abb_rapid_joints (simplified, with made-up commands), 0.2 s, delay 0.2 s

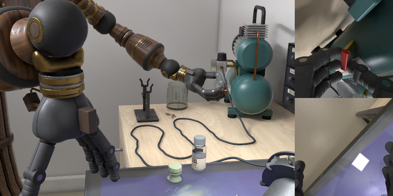R joints 51 0 60 0 -111 -90, 698 -237 77, 0 0 -100, 0 100 0, 126, tips 0 -75 145, 23 74 147, 0 74 147, -23 74 147. L joints -24 59 84 28 20 -108, 544 577 25, 98 -9 -18, 20 65 74, 8, tips 0 14 144, 23 -11 146, 0 -12 146, -23 -8 145. Torso joints 665. Camera 1080 -543 356, -58 76 -28, 79 61 0
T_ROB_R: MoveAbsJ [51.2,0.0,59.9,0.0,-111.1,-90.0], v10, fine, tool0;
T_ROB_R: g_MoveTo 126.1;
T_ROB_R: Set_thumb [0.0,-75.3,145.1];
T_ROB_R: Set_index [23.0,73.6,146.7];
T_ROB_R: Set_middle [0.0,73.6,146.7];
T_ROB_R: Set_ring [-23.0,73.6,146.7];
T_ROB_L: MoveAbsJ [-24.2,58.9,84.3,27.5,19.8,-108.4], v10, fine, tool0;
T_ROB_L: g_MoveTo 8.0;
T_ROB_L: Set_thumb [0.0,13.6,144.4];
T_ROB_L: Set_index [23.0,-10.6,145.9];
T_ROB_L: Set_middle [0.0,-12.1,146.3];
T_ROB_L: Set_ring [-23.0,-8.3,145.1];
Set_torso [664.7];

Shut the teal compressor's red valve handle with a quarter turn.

T_ROB_R: MoveAbsJ [51.3,0.0,59.6,0.0,-111.0,-90.0], v10, fine, tool0;
T_ROB_L: MoveAbsJ [-23.2,60.9,83.8,4.8,16.7,-101.0], v500, fine, tool0;
T_ROB_L: g_MoveTo 0.0;
T_ROB_L: Set_thumb [0.0,2.6,139.4];
T_ROB_L: Set_index [23.0,-7.7,144.8];
T_ROB_L: Set_middle [0.0,-5.1,144.3];
T_ROB_L: Set_ring [-23.0,-6.3,144.1];
